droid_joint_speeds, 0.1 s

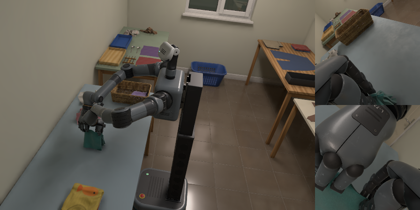R joints 78 20 -80 77 92 -44 -17, 551 175 941, -1 -1 -100, 9 100 -1, 4, tips 17 36 123, 24 56 125, 6 56 125, -13 49 121. L joints 82 82 -99 119 127 -40 -64, 457 182 941, -1 0 -100, 3 100 0, 2, tips 16 -33 124, 24 -50 125, 6 -52 125, -13 -49 122. Torso joints 713. Base. Camera -18 1423 2098, 7 -82 -57, -98 -15 9

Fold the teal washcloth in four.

[0.11, 0.07, 0.07, 0.12, 0.04, -0.09, 0.10, 1.00, 0.000, 0.000, 0.000, 0.000, 0.000, 0.000, 0.000, 0.000, 0.000, 0.000, 0.000, 0.000, 0.33, 0.08, -0.16, 0.06, 0.16, -0.07, 0.01, 1.00, 0.000, 0.000, 0.000, 0.000, 0.000, 0.000, 0.000, 0.000, 0.000, 0.000, 0.000, 0.000, -0.029, 0.000, 0.000, 0.00]
